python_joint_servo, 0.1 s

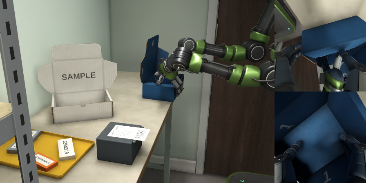R joints -22 12 91 9 -62 140, 594 -36 821, 22 -20 -96, -58 -81 3, 99, tips 0 -58 146, 12 58 147, -12 58 146. L joints 2 5 98 47 -62 160, 563 86 862, 3 -56 -83, 92 -32 25, 101, tips 0 60 145, 12 -58 147, -12 -58 147. Torso joints 616. Base. Camera 370 1319 1279, 25 -91 -33, -96 -27 0
right.servo_j([-0.383, 0.207, 1.581, 0.160, -1.083, 2.443])
right.gripper.move(0.099)
right.move_thumb(0.000, -0.058, 0.146)
right.move_index(0.012, 0.058, 0.147)
right.move_middle(-0.012, 0.058, 0.146)
left.servo_j([0.028, 0.088, 1.715, 0.819, -1.083, 2.801])
left.gripper.move(0.101)
left.move_thumb(0.000, 0.060, 0.145)
left.move_index(0.012, -0.058, 0.147)
left.move_middle(-0.012, -0.058, 0.147)
torso.move(0.616)
base.move(0.000, 0.000, 0.000)

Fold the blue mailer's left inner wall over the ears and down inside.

right.servo_j([-0.378, 0.197, 1.556, 0.172, -1.050, 2.429])
right.gripper.move(0.096)
right.move_thumb(0.000, -0.059, 0.146)
right.move_middle(-0.012, 0.051, 0.148)
left.servo_j([-0.027, 0.132, 1.710, 0.655, -1.178, 2.779])
left.gripper.move(0.099)
left.move_thumb(0.000, 0.058, 0.146)
left.move_index(0.012, -0.058, 0.146)
left.move_middle(-0.012, -0.058, 0.146)
torso.move(0.615)
base.move(0.000, 0.000, 0.001)
